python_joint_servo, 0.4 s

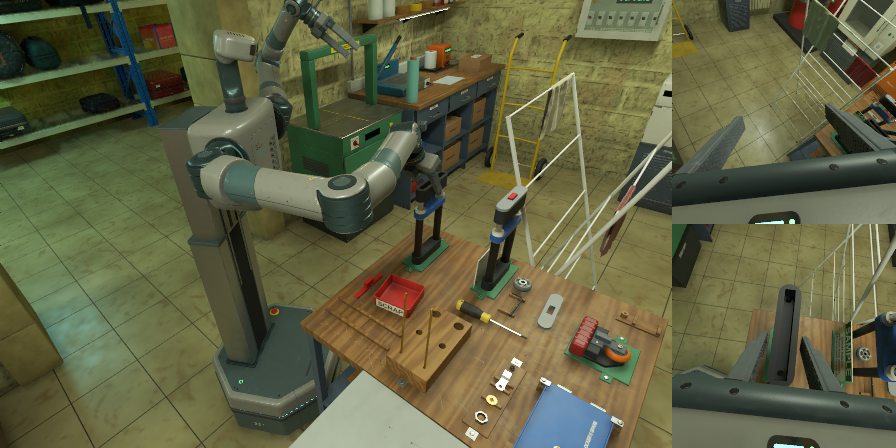R joints 95 26 -88 106 -98 60 23, 634 55 1108, 29 49 -82, 87 -50 0, 52. L joints 70 117 -7 126 -68 92 62, 301 529 1426, 74 14 -66, 46 -82 34, 128. Torso joints 754. Base. Camera 630 -1055 1709, -22 80 -56, 97 23 -7
right.servo_j([1.657, 0.457, -1.540, 1.853, -1.709, 1.050, 0.404])
right.gripper.move(0.052)
left.servo_j([1.217, 2.039, -0.130, 2.191, -1.184, 1.603, 1.085])
left.gripper.move(0.128)
torso.move(0.754)
base.move(0.000, 0.000, 0.000)

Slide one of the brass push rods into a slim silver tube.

right.servo_j([1.703, 0.458, -1.511, 1.844, -1.656, 1.089, 0.405])
right.gripper.move(0.049)
left.servo_j([1.219, 2.039, -0.132, 2.191, -1.183, 1.604, 1.084])
